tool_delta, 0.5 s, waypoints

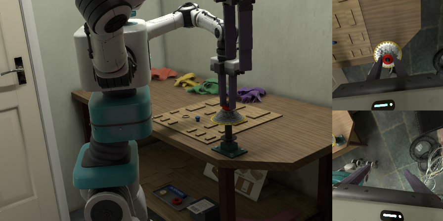R 140 190 884, 0 100 0, 6 0 -100, 128. L 184 466 1406, -1 100 0, 54 1 -84, 39. Base. Camera 650, -3 32 95, 100 8 0

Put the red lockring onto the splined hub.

R500500500 L501501501500500614489 B500500500
